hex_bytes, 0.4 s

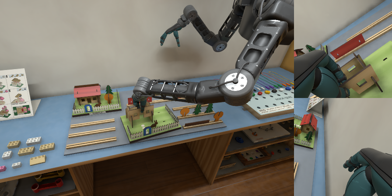R 160 348 1154, 0 100 0, -96 0 26, 96, tips 15 -12 123, 21 106 124, 4 106 125, -13 107 122. L -28 572 719, 3 100 -3, 31 -4 -95, 0, tips 15 -40 124, 21 -54 124, 4 -54 123, -10 -40 67. Base. Camera 705, 0 57 82, 100 0 0

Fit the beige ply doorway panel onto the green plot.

8008008008008008000008008008008008008008008008008008008007F181187C800800800FF7800800800800800800800800800800800800800800800
